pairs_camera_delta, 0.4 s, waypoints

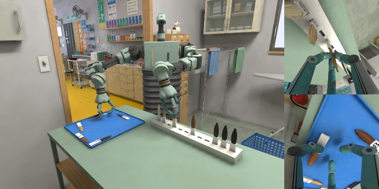R -249 137 1171, 12 97 21, 72 6 -69, 44, tips 0 -30 133, 26 15 133, -26 15 132. L 169 98 924, 31 95 7, 74 -29 61, 5, tips 0 12 147, 7 -5 147, -9 -5 146. Base. Camera 487, -3 -96 -29

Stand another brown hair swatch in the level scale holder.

R: position x=+0 y=+5 z=+2 grip=+1 thumb thumb_x=+0 thumb_y=-1 thumb_z=+0 index index_x=+0 index_y=+0 index_z=+0 middle middle_x=+0 middle_y=+0 middle_z=+0 | L: position x=+0 y=+11 z=+4 grip=-5 thumb thumb_x=+0 thumb_y=-10 thumb_z=-4 index index_x=-5 index_y=+9 index_z=-4 middle middle_x=+2 middle_y=+7 middle_z=-3 | base forward=+0 left=+0 turn_left=+0.0
